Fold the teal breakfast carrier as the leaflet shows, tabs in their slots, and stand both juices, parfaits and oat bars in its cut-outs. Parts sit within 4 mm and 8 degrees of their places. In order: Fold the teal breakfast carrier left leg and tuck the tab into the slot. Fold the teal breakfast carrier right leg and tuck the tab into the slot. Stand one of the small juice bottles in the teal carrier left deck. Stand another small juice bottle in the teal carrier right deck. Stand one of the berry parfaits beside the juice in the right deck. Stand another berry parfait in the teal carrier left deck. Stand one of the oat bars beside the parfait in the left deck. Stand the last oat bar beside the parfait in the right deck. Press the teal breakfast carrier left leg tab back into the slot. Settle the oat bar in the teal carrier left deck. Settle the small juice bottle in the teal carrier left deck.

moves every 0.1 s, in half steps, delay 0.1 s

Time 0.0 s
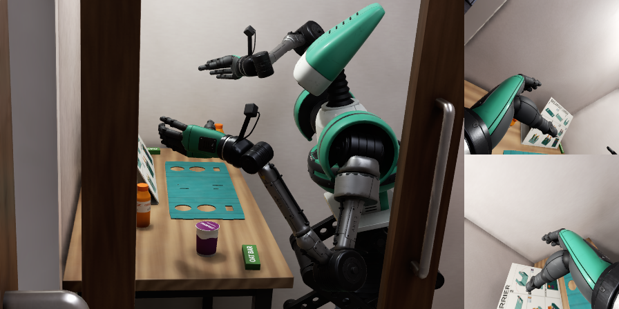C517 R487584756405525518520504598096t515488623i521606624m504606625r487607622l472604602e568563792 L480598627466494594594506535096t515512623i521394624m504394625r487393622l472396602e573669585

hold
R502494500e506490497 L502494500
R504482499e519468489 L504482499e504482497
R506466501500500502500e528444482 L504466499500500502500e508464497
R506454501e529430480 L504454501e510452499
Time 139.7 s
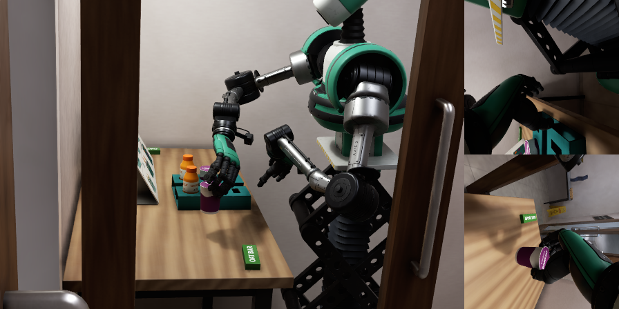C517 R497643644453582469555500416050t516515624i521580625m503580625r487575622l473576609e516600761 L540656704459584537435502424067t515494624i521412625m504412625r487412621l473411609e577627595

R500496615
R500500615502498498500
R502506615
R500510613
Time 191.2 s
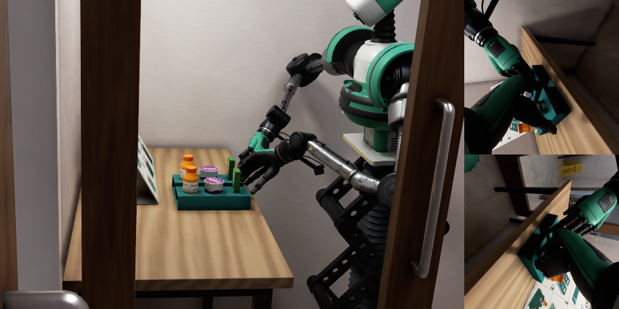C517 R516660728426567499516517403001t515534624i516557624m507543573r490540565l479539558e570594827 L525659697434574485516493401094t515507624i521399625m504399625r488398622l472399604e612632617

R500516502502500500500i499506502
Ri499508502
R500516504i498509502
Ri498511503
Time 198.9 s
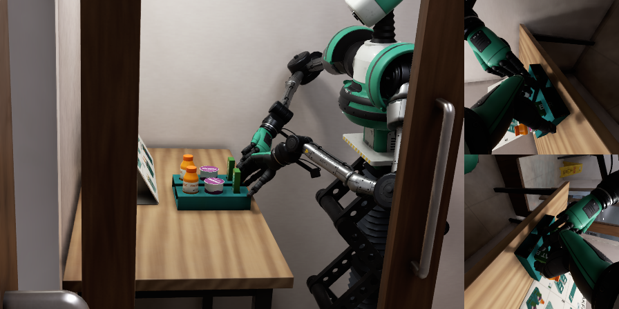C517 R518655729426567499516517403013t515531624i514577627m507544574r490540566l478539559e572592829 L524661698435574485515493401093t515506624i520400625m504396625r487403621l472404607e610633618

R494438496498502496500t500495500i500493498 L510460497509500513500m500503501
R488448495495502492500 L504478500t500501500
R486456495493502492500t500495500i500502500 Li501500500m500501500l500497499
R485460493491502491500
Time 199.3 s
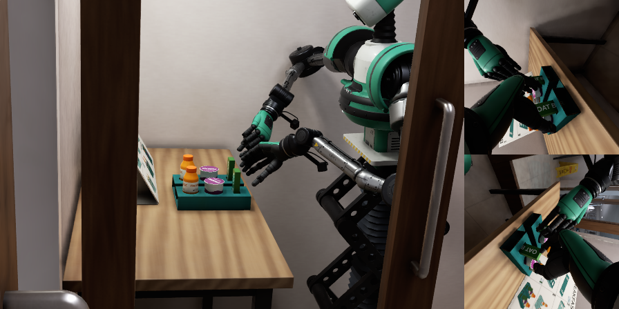C517 R517642729428569498516514402014t515527624i515568625m507544574r490540566l478539559e572586830 L526652698429570489515499401092t515506624i520400625m504399626r487399621l472402606e614631615

R487464493491502491500t500496500i500504500
R485464493493502490500t500497500
R485466493493502490500t500497500i500503500
R485466493491502491500t500496500i500503500
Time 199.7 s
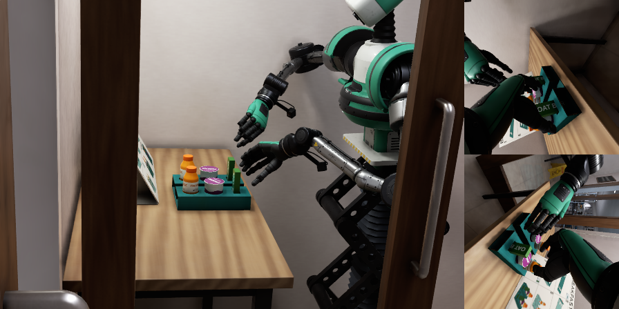C517 R515634727433574495515507401020t515522624i515572625m507544574r490540566l478539559e571584830 L526652698429570488515499401092t515507624i521400625m504400625r487399621l472400605e613631615

R487470493493502490500
R492482497
hold
hold
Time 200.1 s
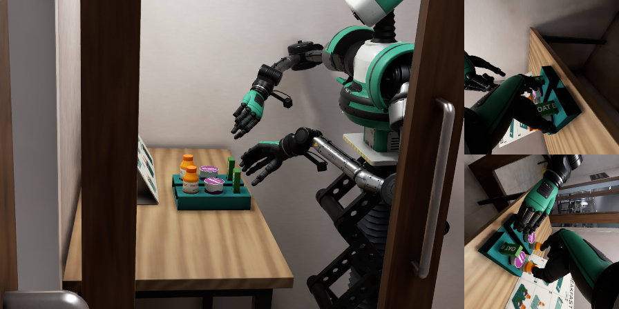C517 R512628726437578492514502401025t515519624i515575625m507544574r490540566l478539559e569582830 L526652698429570488515499401092t515507624i521400625m504400625r487399621l472400605e613631615

hold
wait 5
Li499499500m500508500r500503501
Lt501502499i497497499m500532491r500519498l501510504
Lt500504499i495496499m501551469r501547483l504536503
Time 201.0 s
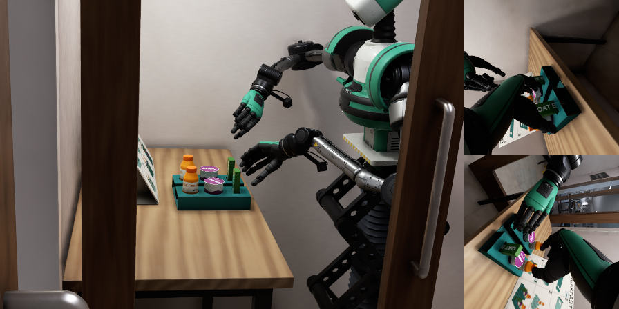C517 R512628726437578493514502401026t515518624i515575625m507544574r490540566l478539559e569582830 L526652698429570488515499401090t515507624i521399625m504406625r487401622l472400605e613631615

R500500500 Lt500505499i495496499m502543454r502554458l507558482
Lm502522461r503537452l506548456
Ll503522457
R500500500 Lr501502488l500501477
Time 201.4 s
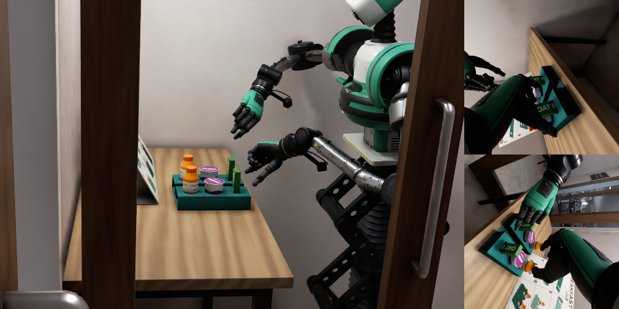C517 R512628726437578493514502401026t515518624i515575625m507544574r490540566l478539559e569582830 L526652698429570488515499401071t515512623i515396624m506456578r490460576l479463576e614631615

Ll500498491
Lt500497501i500503501r500499496
L494500498t500492501i500509501
L490500497t500489501i500512501l500500499
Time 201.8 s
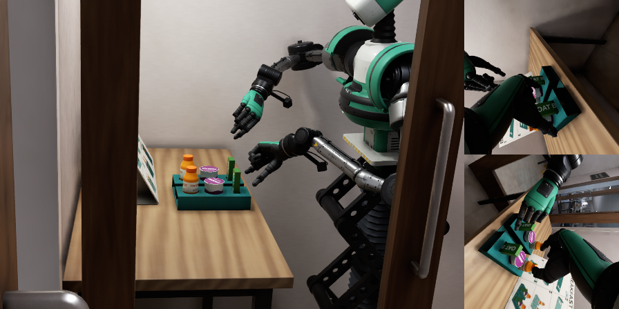C517 R512628726437578493514502401026t515518624i515575625m507544574r490540566l478539559e569582830 L526653698429570488515499401068t515510624i515398625m506457575r490460568l479461560e614631615

L488500497t500488501i500511500
L488500497t500489500i500510500
L488500499t500489500i500510500
L488498499502500502500t500490500i500510500
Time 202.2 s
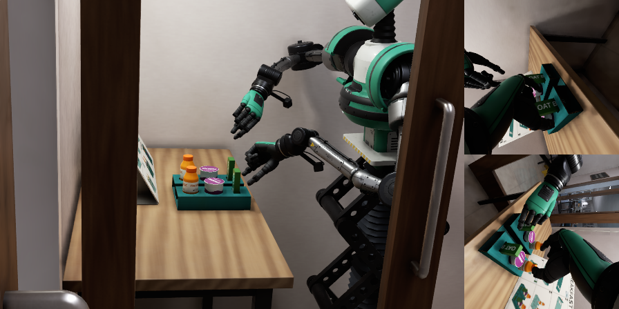C517 R512628726437578493514502401026t514518624i515575625m507544574r490540566l478539559e569582830 L523653697429570488515499401045t515495625i515414626m506457575r490460567l479461560e612631615

L488498497t500491500i500503500
L488500497t500497500i500503500
L488500497t500498500
L488500499t500501500r500500499
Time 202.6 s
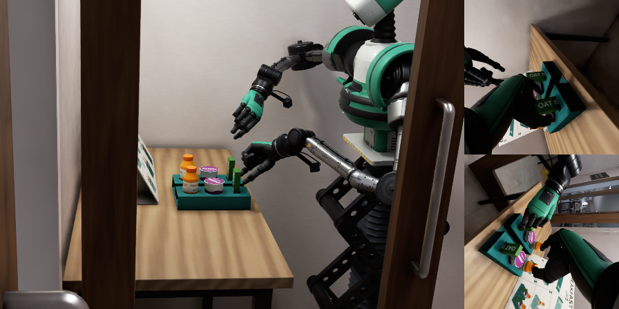C517 R512628726437578493514502401026t515518624i515575625m507544574r490540566l478539559e569582830 L520653697429569489515500401033t515487625i515421626m506457575r490460567l479461560e610631615

L488500499t500495499i500507499m500500498r500500498l500500499
L488500499t500498500i499500500m500500499r500500499
L488500497t500499500
L490498497i500497500m500500501r500500501
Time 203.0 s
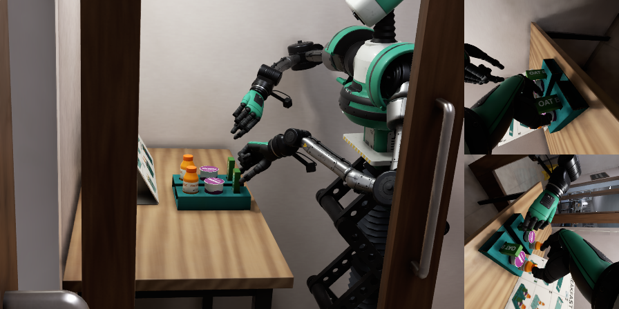C517 R512628726437578493514502401026t515518624i515575625m507544574r490540566l478539559e569582830 L518653697429569489515500401029t515484624i515424626m506457574r490460565l478461559e608631615

L494498498l500500501
hold
hold
Lt500496500i500503500
Lt500495500i500505500
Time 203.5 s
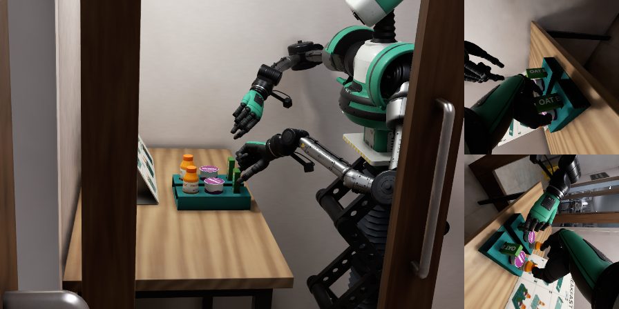C517 R512628726437578493514502401026t515518624i515575625m507544574r490540566l478539559e569582830 L516653696429569489515500401030t515485625i515422625m506457574r490460566l478461560e607631615

Lt500495500i500505500
Lt500495500i500505500
Lt500496500i500505500
Lt500496500i500505500
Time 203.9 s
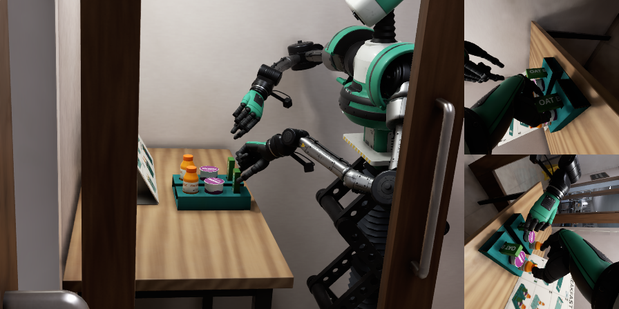C517 R512628726437578493514502401026t515518624i515575625m507544574r490540566l478539559e569582830 L516653696429569489515500401021t515478625i515428625m506457574r490460566l478461560e607631615

Lt500495500i500505500
Lt500495499i500505499l501500499
Lt501488497i502512497m500500497r500500497l501500498
Lt502481494i503519494l501500497
Lt502480494i503520494m500500497r500500497
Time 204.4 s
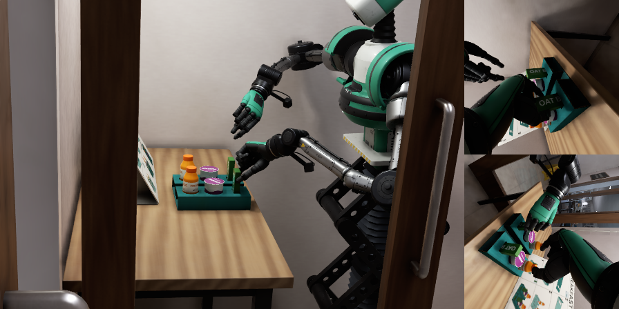C517 R512628726437578493514502401026t515518624i515575625m507544574r490540566l478539559e569582830 L516653696429569489515500401017t515476624i516431625m506457573r490460565l479461559e607631615

Lt501480494i502520494m500500497r500500497l501500497
Lm500500497r500500497
Lm500500497r500500497l500500498
Lt502480495m500500497r500500497l500500498
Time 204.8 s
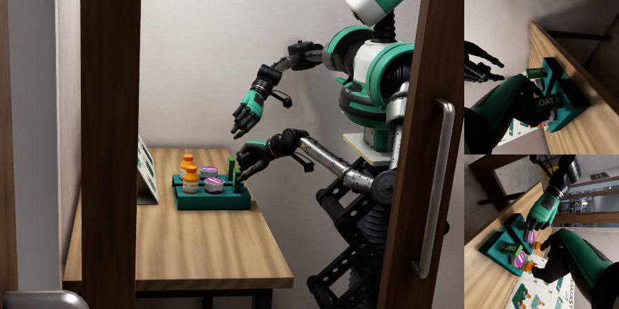C517 R512628726437578493514502401026t515518624i515575625m507544574r490540566l478539559e569582830 L516653696429569489515500401017t515475624i515431625m507457569r490460561l479461555e607631615

hold
L500498500m500500497r500499497l500499498
hold
L500498498
L502498496m500499498r499499499l500499499
L502502496
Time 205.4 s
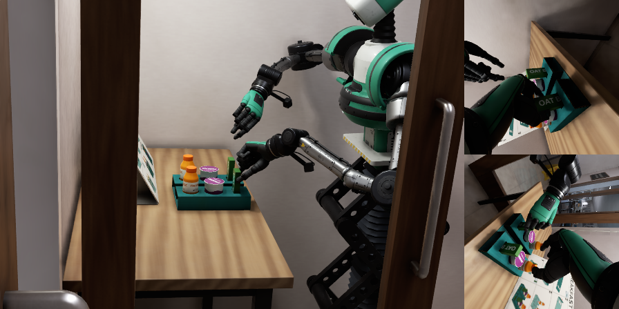C517 R512628726437578493514502401026t515518624i515575625m507544574r490540566l478539559e569582830 L516653696429569489515500401017t515476624i515431625m507457565r491459557l479460552e607631615

L500504498
Lm500499499r500498499l500499499
L500502500
hold
hold
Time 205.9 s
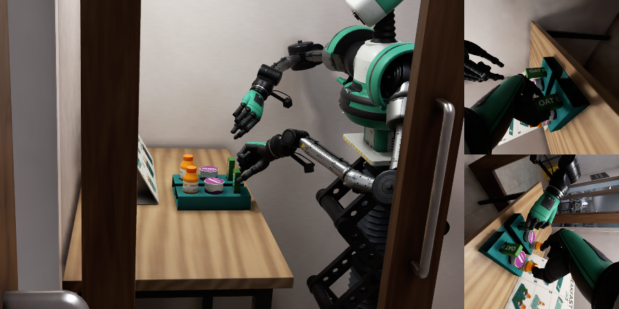C517 R512628726437578493514502401026t515518624i515575625m507544574r490540566l478539559e569582830 L516653696429569489515500401018t515476624i515431625m507455563r490457556l478458551e608630615

Lt501486497i502514497
Lt501496499i501504499
Lt500501500i500499500
Lt500502500i500499500
Lt500502500i500499500
Lt500502500i500498500
Lt500506500i500494500m500501502r500501502l500501501
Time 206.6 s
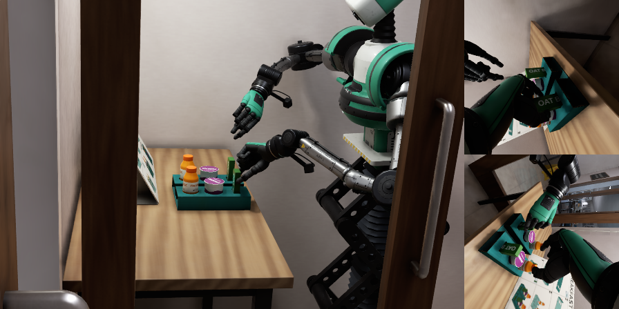C517 R512628726437578493514502401026t515518624i515575625m507544574r490540566l478539559e569582830 L516653696429569489515500401022t514478624i515429625m507455562r490457556l478458551e608630615

Lt500507500i500493500m500501507r500502504l500502504
Lt501505500m500502507r500503505l501502506
Lm500501507r500501506l500501504
Lm500500505l500500502
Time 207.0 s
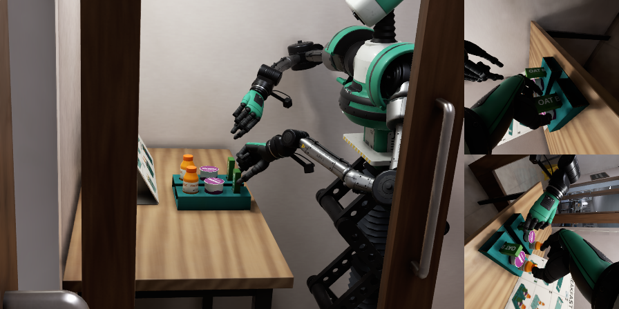C517 R512628726437578493514502401026t514518624i515575625m507544574r490540566l478539559e569582830 L516653696429569489515500401030t515484624i515422625m507457569r490460561l478460556e608630615

Lt500501500r500500504l500500502
Lm500500502r500500502
Lr500500502
Lr500500501l501500501
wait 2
L502476500l500501501e500502504
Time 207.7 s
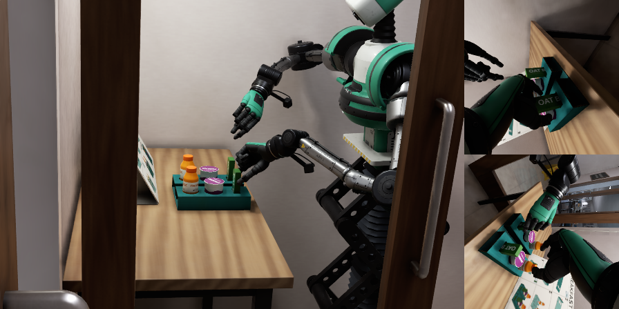C517 R512628726437578493514502401026t515518624i515575625m507544574r490540566l478539559e569582830 L516653696429569489515500401031t515485624i515421625m507457574r490460566l479460559e608630615

L502454500e490500503
L490442501502500496500e470494502
L472444498501500490500
L439460492503498482500
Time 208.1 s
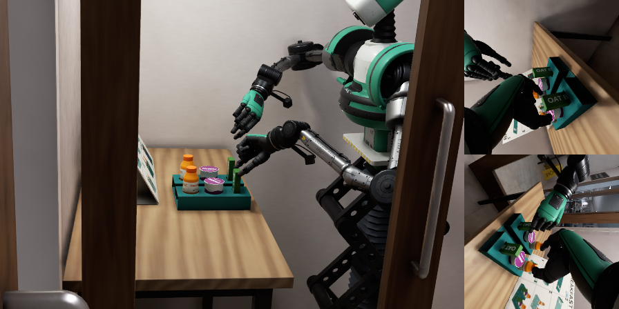C517 R512628726437578493514502401026t515518624i515575625m507544574r490540566l478539559e569582830 L516645696430570489515500401031t515485624i515421625m507457574r490460566l478461559e605630615

L411482486504498476500
L397490483506500474500
L401490485506500474500
L417490488506500478500
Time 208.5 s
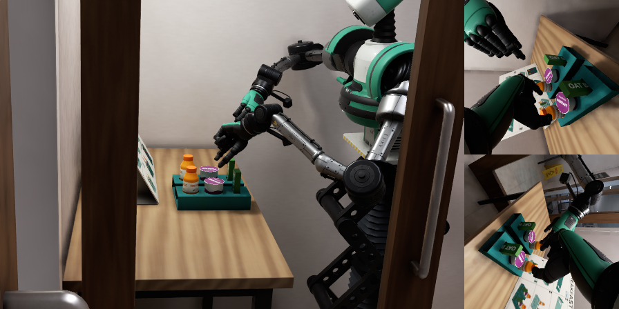C517 R512628726437578493514502401026t515518624i515575625m507544574r490540566l478539559e569582830 L499641694442581490516500401031t515485624i515421625m507457574r490460566l478461559e587626620

L437492490505500482500
L468496494
L490498499
hold
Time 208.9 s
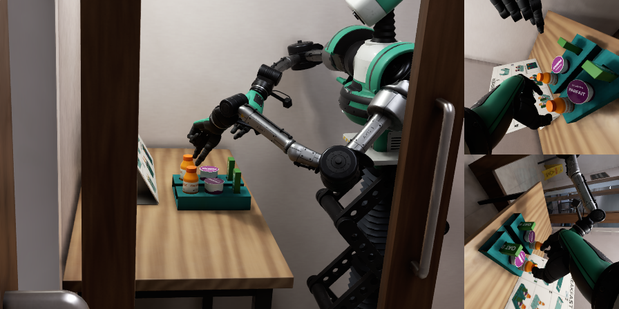C517 R512628726437578493514502401026t515518624i515575625m507544574r490540566l478539559e569582830 L486640692454588493516500401031t515485624i515421625m507457574r490460566l478461559e574621626

hold
hold
hold
L496514496t500497500i500503500
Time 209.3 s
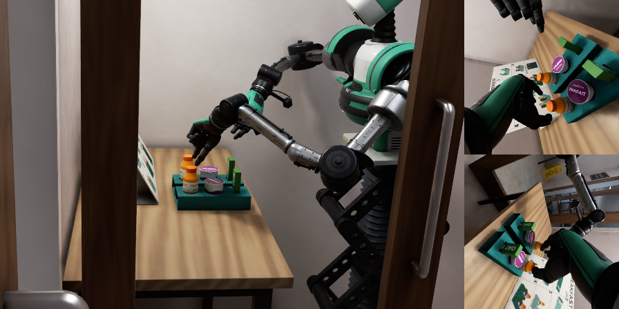C517 R512628726437578493514502401026t515518624i515575625m507544574r490540566l478539559e569582830 L485640692454588492516500401031t515485624i515421625m507457574r490460566l478461559e574621626

L490528495t500492499i501508499m500500498r500500498l501499498
L488534495t500498500i500502500m500500501r500501500l501500500
L488532497i500499500r500500501l500500501
L492520499r500500501
